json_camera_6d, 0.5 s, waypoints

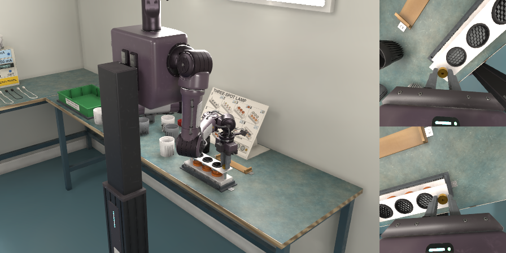R 162 174 1884, -1 92 39, 51 35 -79, 25. L 11 105 2045, 0 92 40, -21 39 -90, 25. Base. Camera 1018, 0 -92 -40
{"right": {"position": [0.162, 0.174, 1.884], "rotation": [0.862, -0.192, 0.470, 0.508, 0.345, -0.789], "gripper": 0.025}, "left": {"position": [0.011, 0.105, 2.045], "rotation": [0.978, 0.085, -0.189, -0.207, 0.389, -0.898], "gripper": 0.025}, "base": [0.000, 0.000, 0.000]}

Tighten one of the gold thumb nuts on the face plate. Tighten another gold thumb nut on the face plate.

{"right": {"position": [0.162, 0.174, 1.885], "rotation": [0.670, -0.289, 0.684, 0.743, 0.267, -0.614], "gripper": 0.040}, "left": {"position": [0.010, 0.104, 2.046], "rotation": [0.995, -0.034, 0.093, 0.099, 0.394, -0.914], "gripper": 0.040}, "base": [0.000, 0.000, 0.000]}
